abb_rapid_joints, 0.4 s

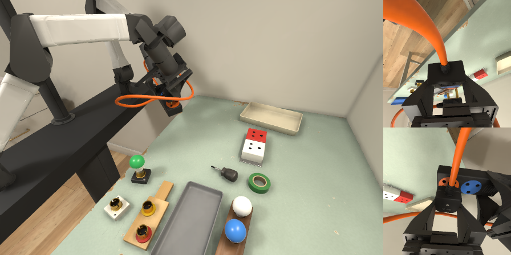R joints 47 46 47 55 80 7, 407 127 188, 23 51 -83, -71 67 22, 47. L joints 21 -15 131 35 85 -26, 325 204 143, 41 -25 -88, 71 69 13, 61. Camera 659 -426 466, -26 77 -59, 95 29 -3
T_ROB_R: MoveAbsJ [47.2,45.7,46.7,55.0,79.9,7.3], vmax, fine, tool0;
T_ROB_R: g_MoveTo 47.4;
T_ROB_L: MoveAbsJ [20.6,-14.5,131.5,34.6,84.6,-26.0], vmax, fine, tool0;
T_ROB_L: g_MoveTo 61.2;

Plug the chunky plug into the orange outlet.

T_ROB_R: MoveAbsJ [47.9,45.1,51.7,50.4,79.6,7.8], vmax, fine, tool0;
T_ROB_R: g_MoveTo 35.5;
T_ROB_L: MoveAbsJ [20.6,-14.5,131.5,35.5,85.2,-25.9], vmax, fine, tool0;
T_ROB_L: g_MoveTo 51.2;
